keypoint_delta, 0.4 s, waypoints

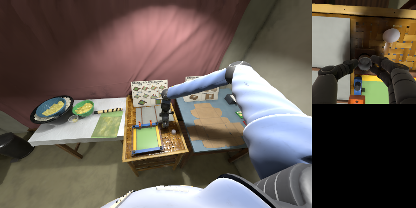R 77 867 578, 0 100 0, 14 0 -99, 31, tips 0 -26 176, 15 27 178, -15 27 178. Base. Camera 935, 0 72 70, 100 0 0

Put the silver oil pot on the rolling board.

R499515501503500485499500514t500511496i500492497m500492498 B500500500
